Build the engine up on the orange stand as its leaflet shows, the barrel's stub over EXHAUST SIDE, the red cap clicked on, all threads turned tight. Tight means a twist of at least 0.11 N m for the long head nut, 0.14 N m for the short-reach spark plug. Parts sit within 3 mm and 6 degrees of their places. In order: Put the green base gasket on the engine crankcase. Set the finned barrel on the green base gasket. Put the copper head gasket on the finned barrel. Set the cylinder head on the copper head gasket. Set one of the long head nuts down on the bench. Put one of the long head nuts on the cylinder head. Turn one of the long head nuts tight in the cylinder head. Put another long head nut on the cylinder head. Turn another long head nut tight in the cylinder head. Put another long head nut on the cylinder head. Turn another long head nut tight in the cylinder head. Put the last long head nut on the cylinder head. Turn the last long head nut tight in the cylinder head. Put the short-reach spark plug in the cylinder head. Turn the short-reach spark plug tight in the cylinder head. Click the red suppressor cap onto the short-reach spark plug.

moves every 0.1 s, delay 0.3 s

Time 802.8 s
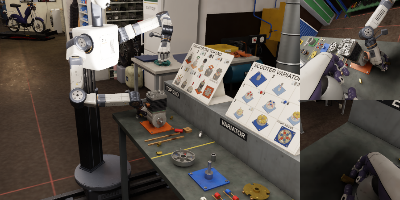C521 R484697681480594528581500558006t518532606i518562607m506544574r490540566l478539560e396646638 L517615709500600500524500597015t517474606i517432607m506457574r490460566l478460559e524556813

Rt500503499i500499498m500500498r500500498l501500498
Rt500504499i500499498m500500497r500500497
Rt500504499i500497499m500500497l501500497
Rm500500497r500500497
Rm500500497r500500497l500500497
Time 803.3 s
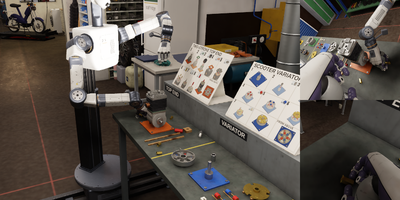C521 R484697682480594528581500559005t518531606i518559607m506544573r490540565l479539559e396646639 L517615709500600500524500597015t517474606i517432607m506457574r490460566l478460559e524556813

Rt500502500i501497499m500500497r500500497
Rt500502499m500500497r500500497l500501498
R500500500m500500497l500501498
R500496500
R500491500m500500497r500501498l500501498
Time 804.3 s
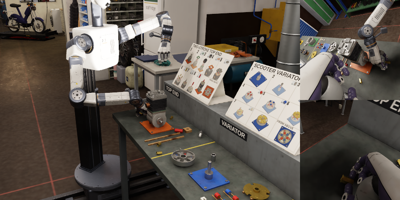C521 R484694682480594528581500558003t518533606i519558607m506544565r490541558l478541552e395645638 L517615709500600500524500597015t517474606i517432607m506457574r490460566l478460559e524556813

hold
hold
hold
R502489496494497495500
R504476492488494490500
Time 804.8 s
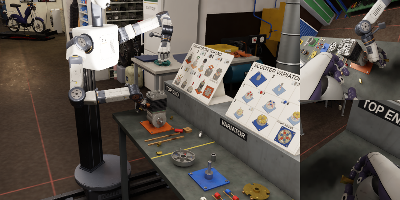C521 R484686681480594528581500558003t518533606i519558607m506544567r490541560l478541554e396643636 L517615709500600500524500597015t517474606i517432607m506457574r490460566l478460559e524556813

R506461486482490484500
R506454484479488481500
R506451481477488478500
R506450481478488476500
R506451480479487475500
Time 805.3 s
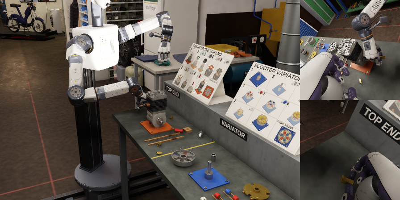C521 R486677677493599510575499566003t518533606i519558607m506544567r490541560l478541554e396640632 L517615709500600500524500597015t517474606i517432607m506457574r490460566l478460559e524556813

R507451480480487475500
R507452480481488474500
R507453479482488473500
R506456478484488472500
R507460477485488471500
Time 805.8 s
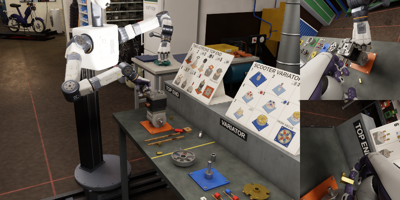C521 R491652666534591477559498581003t518533606i519558607m506544567r490541560l478541554e392630624 L517615709500600500524500597015t517474606i517432607m506457574r490460566l478460559e524556813

R508471476487488470500
R510484475488488471500
R509502477491490476500t499502499
R508514480493493481500i500497499e482489498
R505514487496497489500m500500499r500501499l501500499
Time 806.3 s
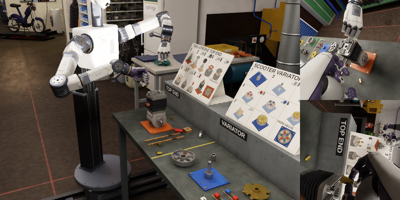C521 R496632655576557469540496592003t518533606i519558607m506544567r490541560l478541554e379622619 L517615709500600500524500597015t517474606i517432607m506457574r490460566l478460559e524556813

R503507493498499495500t500501500i500498500
Rl501500500
Rm500500501r500500501
Rt500501499
R500501501500500498500
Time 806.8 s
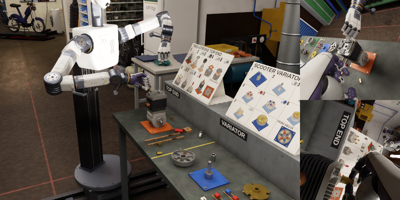C521 R499635649589536472532496595003t517533606i518558608m507544567r490542559l479541554e371617619 L517615708500600500524500597015t517474606i517432607m506457574r490460566l478460559e524556813

R499504501500500496500
R499506501500500495500
R499506501
R499506500
R500506500
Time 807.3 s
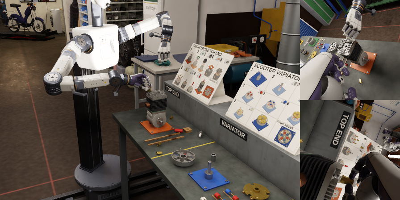C521 R499636649590533472531495595003t517533606i518559608m507544568r490542560l479541554e371618619 L517615709500600500524500597015t517474606i517432607m506457574r490460566l478460559e524556813

R500505500
hold
Ri500499499
Rt501500500i500499500
Rt500497501i500502500
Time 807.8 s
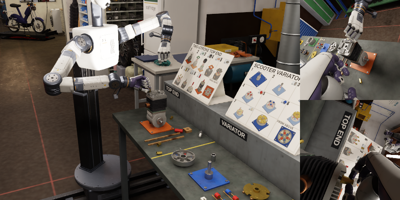C521 R499638649591532472531494595003t517533606i518559608m507544568r490542560l479541554e370618619 L517615709500600500524500597015t517474606i517432607m506457574r490460566l478460559e524556813

Rt500495501i500504500
Rt499494500i499507500m500500502r500499501l500499501
Rt499497500i499506500m500500504r500499503l500499502
Rm500500505r500498503l500500503
Rt500501500i500501500m500500504r500499503l500500503
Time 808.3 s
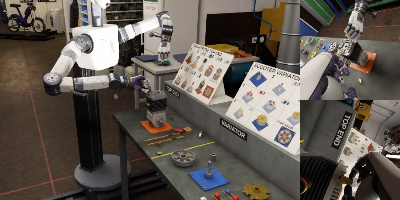C521 R499638649591532472531494595008t518530607i518561608m507544568r490542560l479541554e370619619 L517615709500600500524500597015t517474606i517432607m506457574r490460566l478460559e524556813

hold
Rm500500502r500500502
Rl500500501
hold
Rl500499501
R500500499500499502500
R501500499503494512500
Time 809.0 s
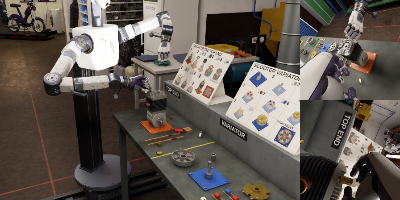C521 R499638649591532472531494595012t517528607i517566608m507544574r491540565l479540559e370619619 L517615709500600500524500597015t517474606i517432607m506457574r490460566l478460559e524556813

R502499498505487523500
R502498499506480530500
R502498500504475532500
R501498500501473532500
R501498500498471530500
R501499500496469529500
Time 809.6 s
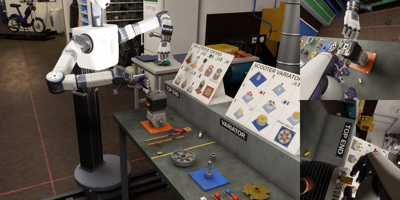C521 R499639649583554487518496598012t517528607i517566608m507544574r491540565l478539559e377615617 L517615709500600500524500597015t517474606i517432607m506457574r490460566l478460559e524556813

R502500501493468527500
R502501501490467525500
R502502501488466523500
R501502501486465520500e562470520
R501501501485464516500e555462520
